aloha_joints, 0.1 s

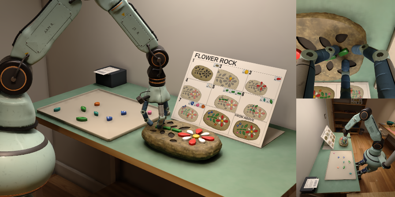R joints 36 28 108 8 37 -101, 368 -278 80, 0 0 -100, 51 86 0, 28, tips 0 -22 147, 19 11 147, -20 11 147. Torso joints 260. Base. Camera -817 -1281 753, 70 62 -35, 66 -75 0
[0.620, 0.496, 1.883, 0.145, 0.646, -1.762, 0.20, 0.000, -0.022, 0.147, 0.019, 0.011, 0.147, -0.020, 0.011, 0.147, 0.260, 0.000, 0.000, 0.000]

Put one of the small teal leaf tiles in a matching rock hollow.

[0.591, 0.448, 1.914, 0.136, 0.659, -1.716, 0.20, 0.000, -0.022, 0.147, 0.019, 0.011, 0.147, -0.020, 0.011, 0.147, 0.260, 0.000, 0.000, 0.000]
